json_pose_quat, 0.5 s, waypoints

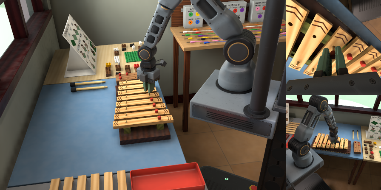R 441 54 109, 0 -1 -100, -100 10 0, 12. Base. Camera -173 1102 805, 45 -73 -52, -86 -50 -5
{"arm": {"position": [0.441, 0.054, 0.109], "rotation": [0.002, 0.671, -0.741, 0.003], "gripper": 0.012}, "base": [0.000, 0.000, 0.000]}

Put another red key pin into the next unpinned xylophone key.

{"arm": {"position": [0.440, 0.054, 0.087], "gripper": 0.000}}
